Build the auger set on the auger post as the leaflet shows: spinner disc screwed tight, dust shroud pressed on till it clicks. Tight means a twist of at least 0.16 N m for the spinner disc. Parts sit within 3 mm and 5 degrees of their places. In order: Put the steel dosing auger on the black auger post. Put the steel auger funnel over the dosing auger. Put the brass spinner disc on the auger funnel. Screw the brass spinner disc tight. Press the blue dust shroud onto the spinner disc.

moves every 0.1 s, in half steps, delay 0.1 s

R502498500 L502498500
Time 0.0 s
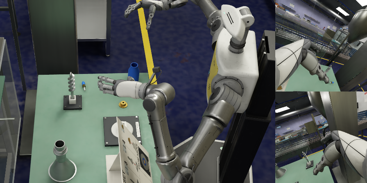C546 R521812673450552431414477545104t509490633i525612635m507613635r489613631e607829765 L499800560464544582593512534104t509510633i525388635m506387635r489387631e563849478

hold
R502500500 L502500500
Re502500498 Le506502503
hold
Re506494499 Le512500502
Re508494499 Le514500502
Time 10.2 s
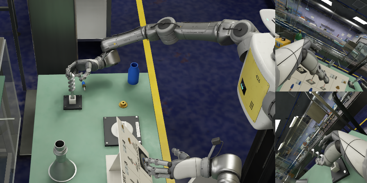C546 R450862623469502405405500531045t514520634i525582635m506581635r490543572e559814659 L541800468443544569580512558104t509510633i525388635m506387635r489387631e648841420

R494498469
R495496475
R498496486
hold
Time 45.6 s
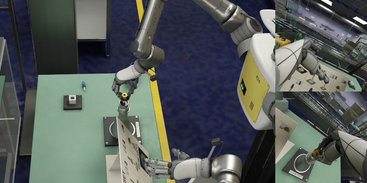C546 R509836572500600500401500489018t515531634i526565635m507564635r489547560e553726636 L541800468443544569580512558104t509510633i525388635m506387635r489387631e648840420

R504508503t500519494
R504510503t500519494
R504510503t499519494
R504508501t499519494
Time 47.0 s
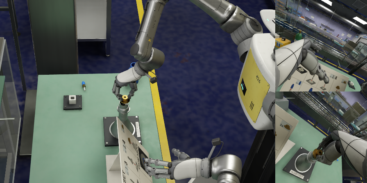C546 R509839572500600500401500489018t515530634i525564635m507564635r489547560e552728636 L541800468443544569580512558104t509510633i525388635m506387635r489387631e648841420

R501480504t499520494
R501484504t499520494
Rt499520494m499492496
Rt499520494
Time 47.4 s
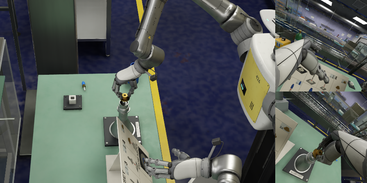C546 R509835572500600500401500489018t515530634i525564635m507564635r489547560e554726637 L541800468443544569580512558104t509510633i525388635m506387635r489387631e648840420

Rt499520494
Rt499520494i498490497
R504498503t499520494
R506502503t499520494
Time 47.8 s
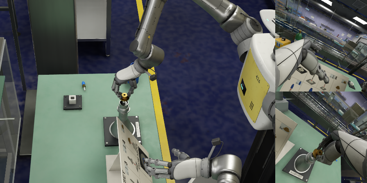C546 R509835572500600500401500489018t515530634i525564635m507564635r489547560e554726637 L541800468443544569580512558104t509510633i525388635m506387635r489387631e648840420

R506506503502500502500t499520494
R504508501t499520494
R502510500500500500500t498519494
R502510502t498519494
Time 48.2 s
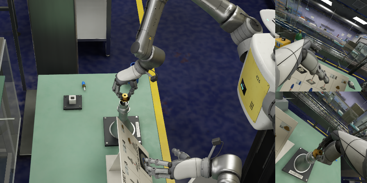C546 R509837572499600500401499489018t515530634i525564635m507564635r489547560e553727636 L541800468443544569580512558104t509510633i525388635m506387635r489387631e648840420

R504508503t498520494
R504506503t498520494e495504489
R502506502t498519494
Rt498519494
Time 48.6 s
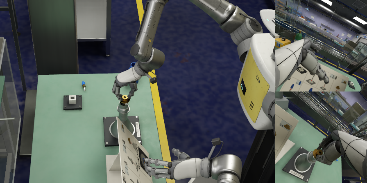C546 R509839572499600500401499488018t515530634i525564635m507563635r489547560e552727635 L541800468443544569580512558104t509510633i525388635m506387635r489387631e648840420

Rt498520494
Rt498520494
Rt498520494
Rt498520494m499493497
R502500502t498520494
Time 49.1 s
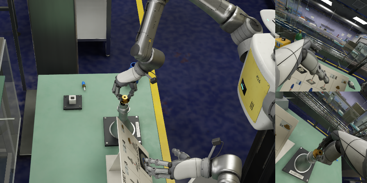C546 R509839572499600500401499488018t515530634i525564635m507563634r489547560e552727635 L541800468443544569580512558104t509510633i525388635m506387635r489387631e648841420

R502494502t498519494
R501488504t498519494
R501482504t498519494
R502482502t497519494
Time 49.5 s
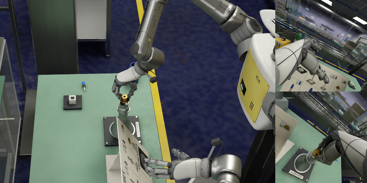C546 R509837573500600500401500489018t515530634i525565635m506563635r489547560e553726636 L541800468443544569580512558104t509510633i525388635m506387635r489387631e648841420

R502486500t497519494
R502492502t497519494i499489496
Rt497519494
R502498502t497519494
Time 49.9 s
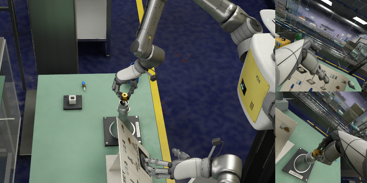C546 R509835572500600500401500489017t515530634i526564635m506563635r489547560e554725636 L541800468443544569580512558104t509510633i525388635m506387635r489387631e648840420

Rt497519494
Rt497519494
R504502503t497519495i497489496
R505506505t497519495
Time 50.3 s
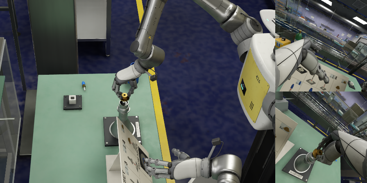C546 R509835572500600500401500489017t515531633i527564635m506563634r489547560e554725636 L541800468443544569580512558104t509510633i525388635m506387635r489387631e648840420

R503508505t497519494
R502508502t497519494
R504510503t497519494
R504510503t496519494
